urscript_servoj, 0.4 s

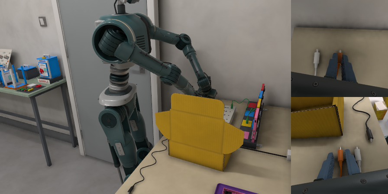R joints 54 -20 -126 36 74 -100 -11, 356 -55 15, -10 -76 -64, -99 13 0, 27. L joints 69 33 -122 77 44 -71 -44, 483 341 27, 24 57 -78, 89 -45 -6, 11. Torso joints 499. Base. Camera 405 -1186 676, -21 90 -38, 98 21 -6
servoj([0.9458, -0.3521, -2.1932, 0.6288, 1.2920, -1.7518, -0.1924]) # right
rq_move(193) # right
servoj([1.1972, 0.5685, -2.1260, 1.3460, 0.7635, -1.2437, -0.7750]) # left
rq_move(230) # left
set_torso([0.499])
set_base([0.000, 0.000, 0.0000])

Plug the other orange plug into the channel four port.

servoj([0.9424, -0.3545, -2.1947, 0.6215, 1.2910, -1.7498, -0.1954]) # right
rq_move(255) # right
rq_move(254) # left
set_base([0.000, 0.000, 0.0003])
